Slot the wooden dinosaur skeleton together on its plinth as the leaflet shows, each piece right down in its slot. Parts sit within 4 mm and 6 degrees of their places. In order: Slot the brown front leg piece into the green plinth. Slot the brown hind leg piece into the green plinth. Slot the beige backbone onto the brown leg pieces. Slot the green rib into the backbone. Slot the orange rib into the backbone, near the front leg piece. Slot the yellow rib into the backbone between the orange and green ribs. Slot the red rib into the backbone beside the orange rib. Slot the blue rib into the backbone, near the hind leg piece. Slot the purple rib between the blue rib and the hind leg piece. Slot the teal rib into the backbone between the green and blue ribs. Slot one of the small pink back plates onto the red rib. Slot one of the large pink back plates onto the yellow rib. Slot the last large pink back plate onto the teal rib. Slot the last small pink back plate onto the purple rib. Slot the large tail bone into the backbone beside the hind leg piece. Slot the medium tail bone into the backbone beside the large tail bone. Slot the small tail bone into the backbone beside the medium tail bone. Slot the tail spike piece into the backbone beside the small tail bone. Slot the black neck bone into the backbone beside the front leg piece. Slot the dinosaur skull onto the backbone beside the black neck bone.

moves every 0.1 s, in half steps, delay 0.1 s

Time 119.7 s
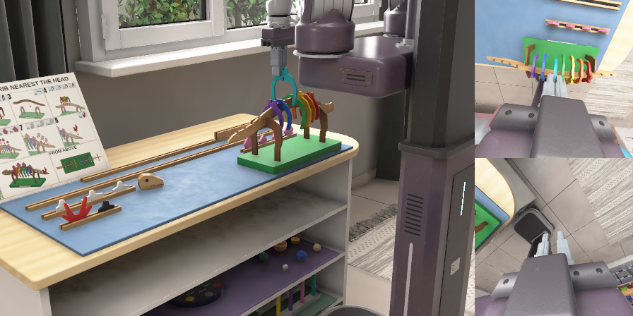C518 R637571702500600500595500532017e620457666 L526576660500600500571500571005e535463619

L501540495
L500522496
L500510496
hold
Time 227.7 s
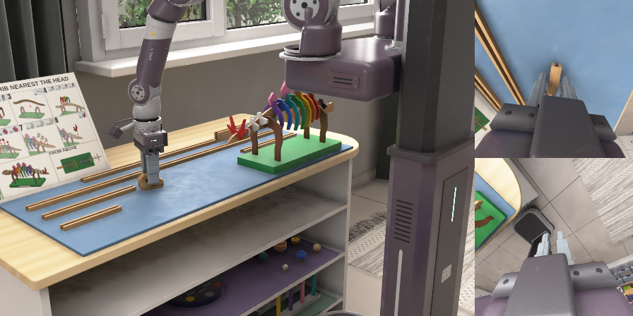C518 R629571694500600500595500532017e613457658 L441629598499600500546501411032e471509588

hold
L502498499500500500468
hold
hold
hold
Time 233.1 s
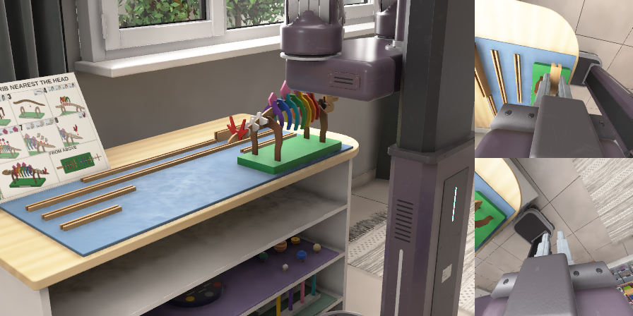C518 R629571694500600500595500532017e613457658 L567596696500600500573500432017e554502638

L502502496511500510500
L504502495515500517500
L504500495515500517500
L503500493515500517500
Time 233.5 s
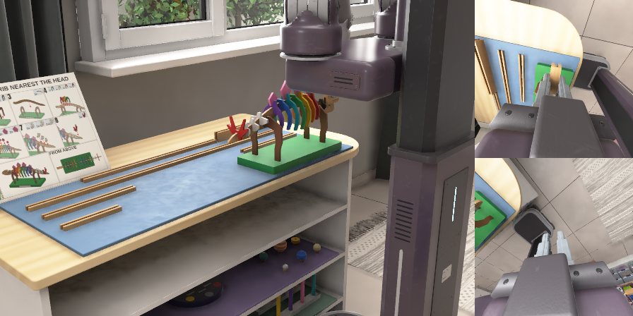C518 R629571694500600500595500532017e613457658 L568596695491599508573512432017e557500636

L503500493515500517500
L503500493515500517500
L501502495517500517500
L502502496514500515500
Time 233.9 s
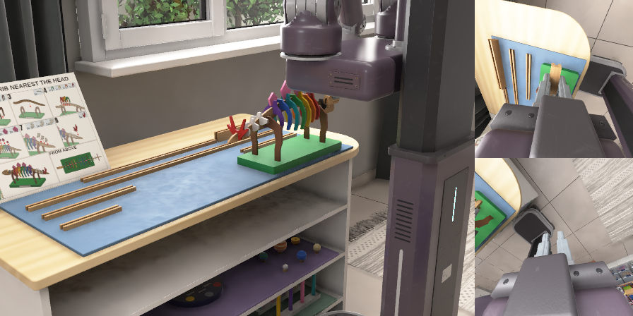C518 R629571694500600500595500532017e613457658 L569597694479596519570528435017e562498633

hold
L499500498
L499502498
hold
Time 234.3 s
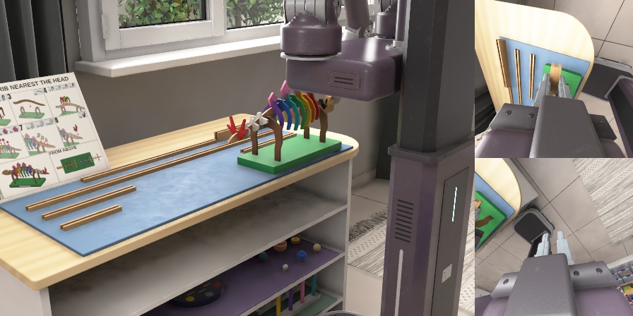C518 R629571694500600500595500532017e613457658 L569597694474594523569535436017e565499632

hold
hold
L498500497
L498498497
hold
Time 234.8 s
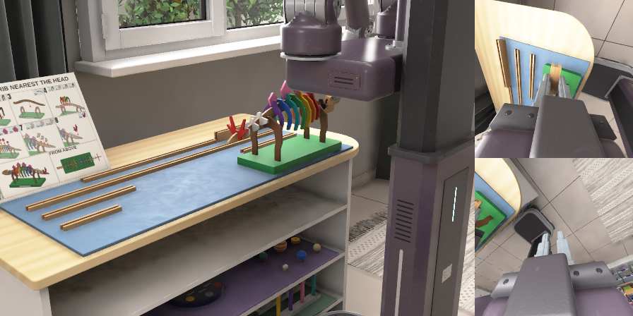C518 R629571694500600500595500532017e613457658 L569597694474594524569535436017e565499632

hold
L497498502
L495498503
L494498501495500491500
L494498501488500484500
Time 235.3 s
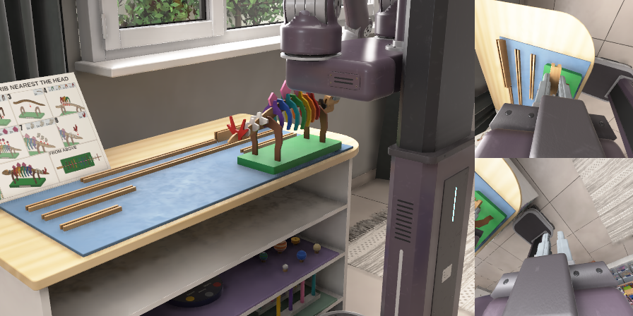C518 R629571694500600500595500532017e613457658 L569597695475594523569534436017e564499632

L495498503481500481500
L497498502481500481500
L497500502483500480500
L497500502482500478500
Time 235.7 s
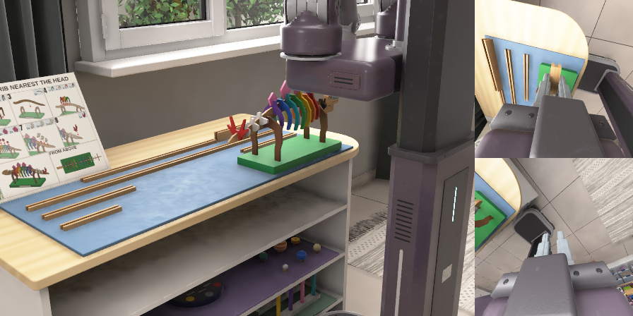C518 R629571694500600500595500532017e613457658 L568597695487598511572517433017e559500635

L498500501484500481500
L499500498491500489500
L499500498
hold
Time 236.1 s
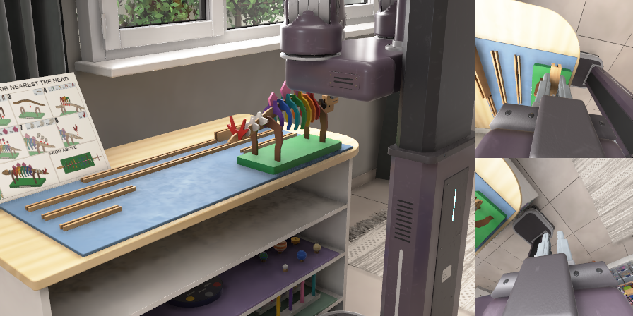C518 R629571694500600500595500532017e613457658 L568598696500600500573501432017e555503638

hold
hold
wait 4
L501500497500502500500
L501502497
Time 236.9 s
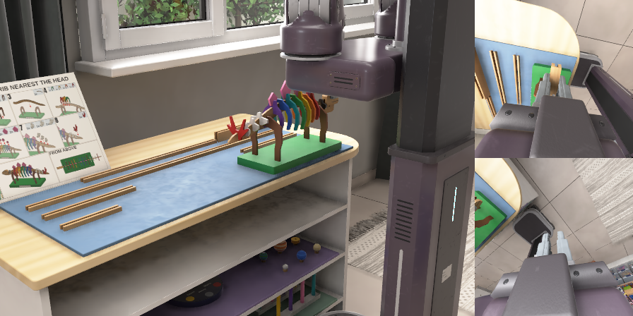C518 R629571694500600500595500532017e613457658 L567598696500600500573501432017e555504638

L499504498
L498506497
L498506497
L499504498
